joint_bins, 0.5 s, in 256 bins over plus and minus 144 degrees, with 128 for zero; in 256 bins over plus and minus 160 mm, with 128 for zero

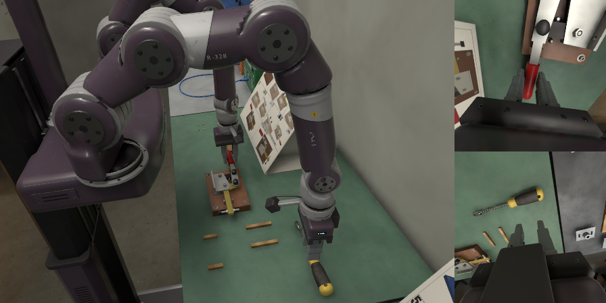R joints 10 52 22 94 1 12 -4, 440 -256 134, 1 0 -100, -12 -99 0, 29. L joints 8 38 73 68 34 1 48, 333 225 44, 0 -1 -100, -100 -1 0, 26. Torso joints 930. Base. Camera 213 -693 758, 10 80 -59, 99 -16 -6

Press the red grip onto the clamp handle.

128 128 128 128 128 128 128 79 128 125 126 134 128 128 128 85 128 128 128 128
